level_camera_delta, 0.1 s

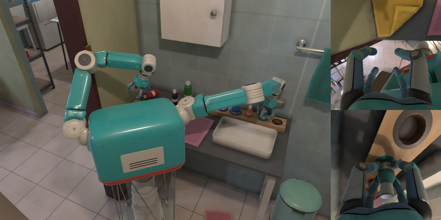R 551 967 1238, -19 98 -4, -65 -16 -74, 29, tips 0 -22 123, 24 0 122, 0 20 123, -19 0 122. L -178 745 1190, -38 89 25, 91 31 26, 56, tips 0 34 123, 35 0 123, 0 -35 123, -35 0 123. Base. Camera 1020, -2 59 81, 100 3 0

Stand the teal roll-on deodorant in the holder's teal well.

R500500500500500500485t500514494i479498489m503483493r515498493 L500500500500500500501t500500500i500500500m500500500r500500500 B500500500
